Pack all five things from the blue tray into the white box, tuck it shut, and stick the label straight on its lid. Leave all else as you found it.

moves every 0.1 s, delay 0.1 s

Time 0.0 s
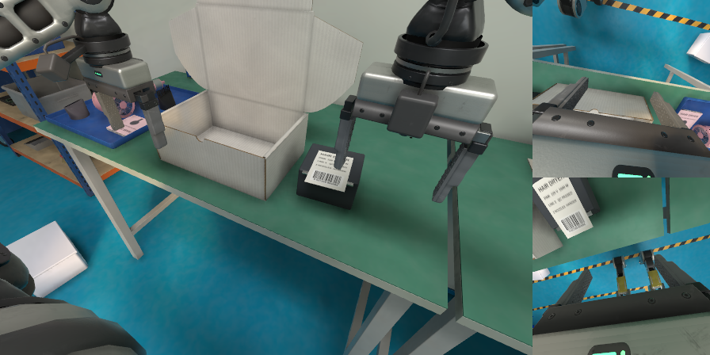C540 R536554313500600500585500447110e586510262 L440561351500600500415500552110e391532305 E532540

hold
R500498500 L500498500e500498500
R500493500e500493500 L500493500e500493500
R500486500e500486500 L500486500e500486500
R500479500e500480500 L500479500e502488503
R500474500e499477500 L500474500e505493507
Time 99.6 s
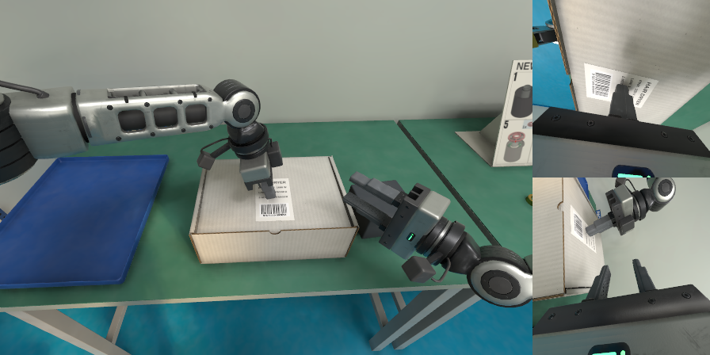C544 R534579327430500572500400500040e624540257 L501600339526597501497500600000e425536302 E496544

L501492487
L501496485
L500501484
L500505489
L500508495
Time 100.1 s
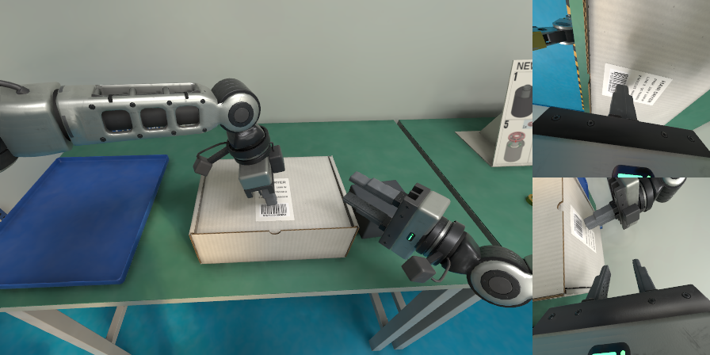C544 R534579327430500572500400499040e624540257 L501598331526597501497499600000e421535301 E496544

L500510498
L500509500
L500505500
hold
hold
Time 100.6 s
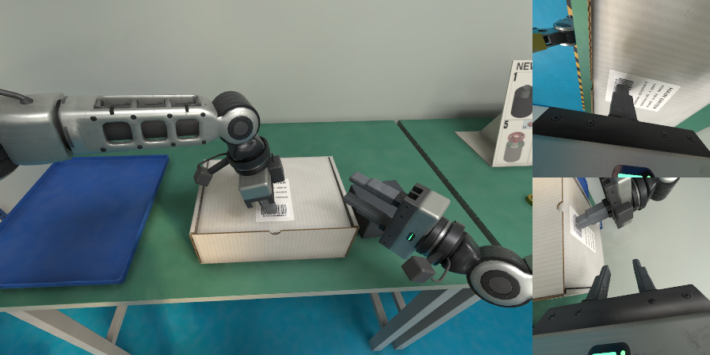C544 R534579327430500572500400499040e624540257 L501601331526597501497500600000e421537302 E496544

L500494501500500500510
L498485501500500500514e498489500
L491475500e491484498
L481472500500500500511e483484494
Re501499500 L467475500
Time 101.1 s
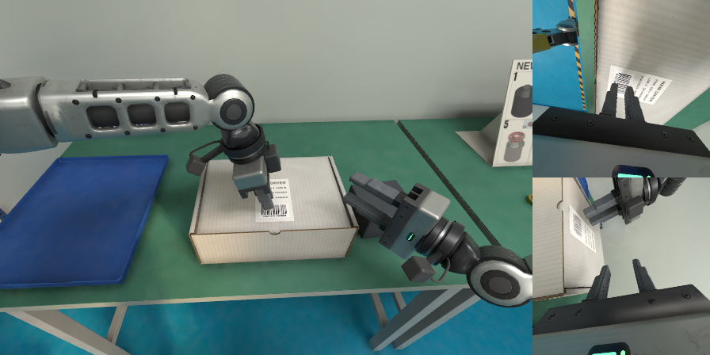C544 R534579327430500572500400499040e625540257 L497591331526597501496499600025e417530300 E496544

L456480500499500500511
L450482500
L449484499500500500510
L449483500
L450483500500500500510
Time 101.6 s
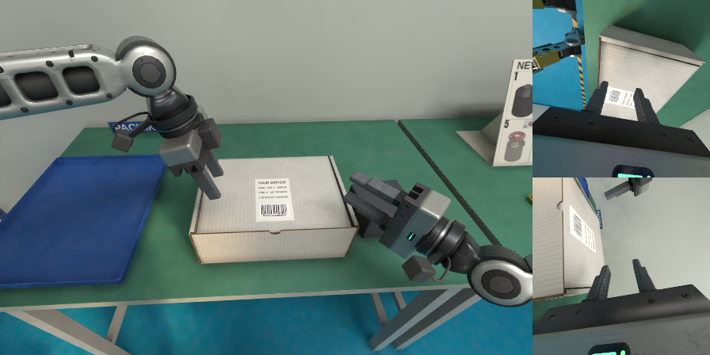C544 R534579327430500572500400499040e624539257 L470581331526596502496499600046e396527289 E496544

L452485500
L455486500499500501504e477495477
L466489499e484493482
L478493500
L489497500
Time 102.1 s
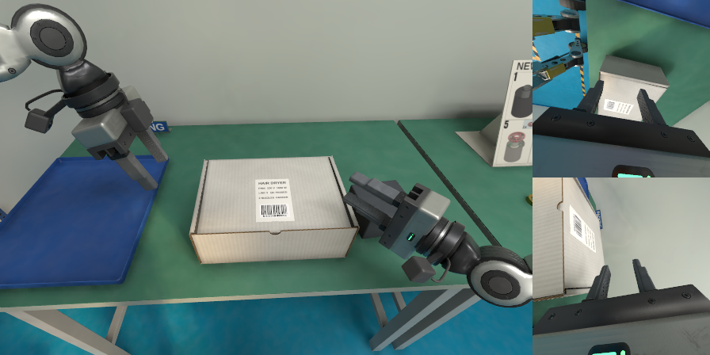C544 R534579327430500572500400500040e624540257 L449574331526597501496500600060e385525278 E496544

hold
hold
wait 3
L500501500
hold
hold
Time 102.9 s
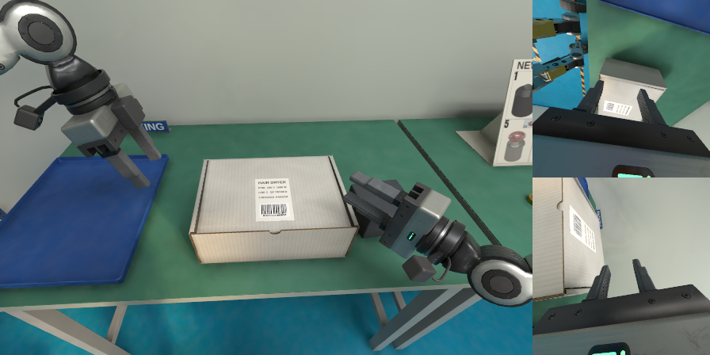C544 R534579327430500572500400499040e624539257 L448574331526597501496500600060e385525277 E496544

hold
hold
hold
hold
hold
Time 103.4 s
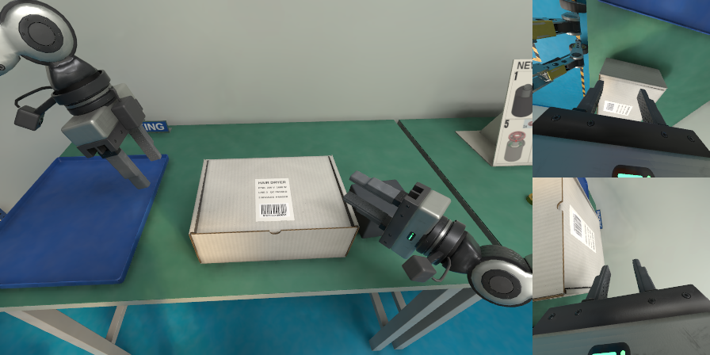C544 R534579327430500572500400499040e624539257 L448574331526597501496500600060e385525277 E496544

hold
hold
hold
hold
hold
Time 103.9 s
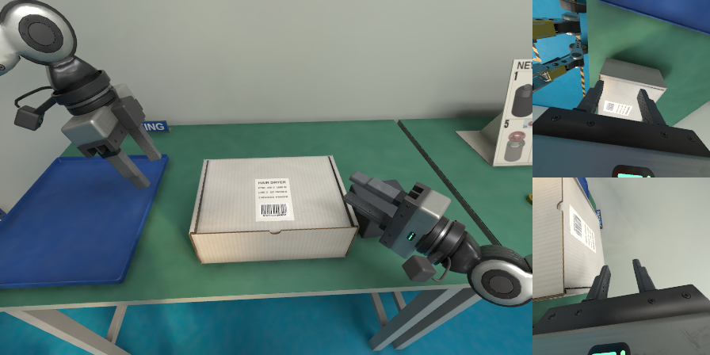C544 R534579327430500572500400499040e624539257 L448574331526597501496500600060e385525277 E496544

done
